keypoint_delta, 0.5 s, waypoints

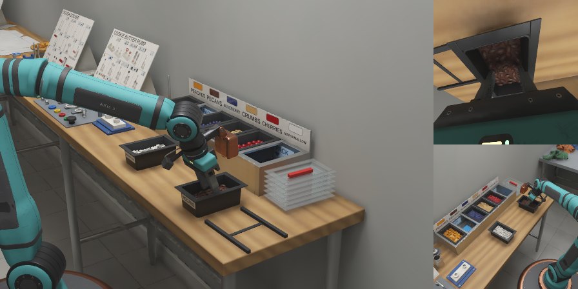R -22 725 1448, 28 94 19, -56 0 83, 48. Camera 782, 0 38 92, 100 1 0

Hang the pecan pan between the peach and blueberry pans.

R499502500513499483489499518
